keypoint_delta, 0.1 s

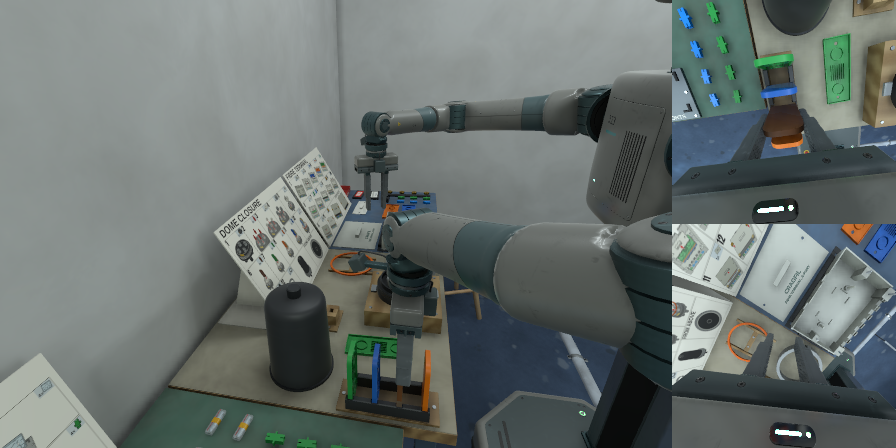R 113 433 1087, 0 100 0, 98 0 19, 39. L 101 495 476, 0 100 1, 22 0 98, 57. Base. Camera 601, -2 41 91, 100 4 0

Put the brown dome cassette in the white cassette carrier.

R500500500 L502442515498501487503500510 B500500500
